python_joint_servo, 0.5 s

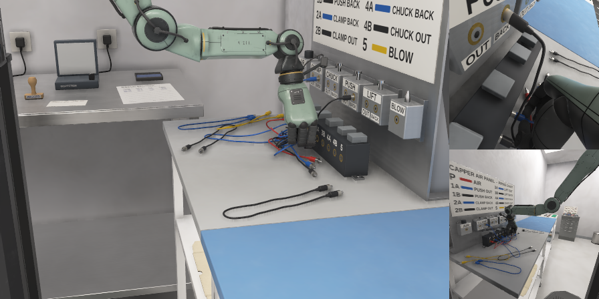R joints -4 26 62 -18 -85 101, 670 -5 31, 12 33 -94, -4 -94 -34, 0, tips 22 43 128, 25 68 131, 8 52 88, -13 49 79. Torso joints 833. Base. Camera 219 -1326 477, 17 93 -32, 98 -18 -1
arm.servo_j([-0.066, 0.450, 1.076, -0.312, -1.479, 1.755])
arm.gripper.move(0.000)
arm.move_thumb(0.022, 0.043, 0.128)
arm.move_index(0.025, 0.068, 0.131)
arm.move_middle(0.008, 0.052, 0.088)
arm.move_ring(-0.013, 0.049, 0.079)
torso.move(0.833)
base.move(0.000, 0.000, 0.000)

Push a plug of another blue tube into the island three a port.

arm.servo_j([-0.067, 0.452, 1.073, -0.313, -1.478, 1.756])
arm.move_thumb(0.025, 0.064, 0.115)
arm.move_index(0.029, 0.046, 0.117)
arm.move_middle(0.008, 0.052, 0.080)
arm.move_ring(-0.013, 0.049, 0.072)
